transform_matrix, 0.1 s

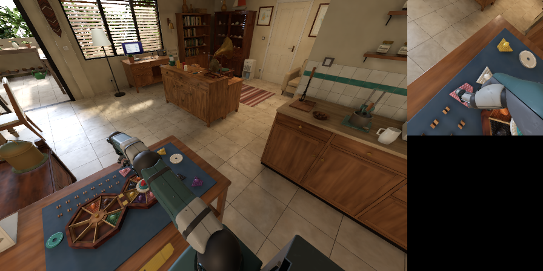R 778 50 935, 9 60 -79, 5 -80 -60, 0, tips 58 46 115, 20 45 120, 5 40 64. Base. Camera 2 113 1650, 57 -55 -61, -70 -72 0
matrix: 0.995 0.050 0.087 0.778 -0.013 -0.797 0.604 0.050 0.100 -0.602 -0.792 0.935; gripper: 0.000; thumb: 0.058 0.046 0.115; index: 0.020 0.045 0.120; middle: 0.005 0.040 0.064
base: 0.000 0.000 0.000

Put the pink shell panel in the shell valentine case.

matrix: 0.994 0.040 0.101 0.780 -0.029 -0.798 0.602 0.047 0.104 -0.602 -0.792 0.925
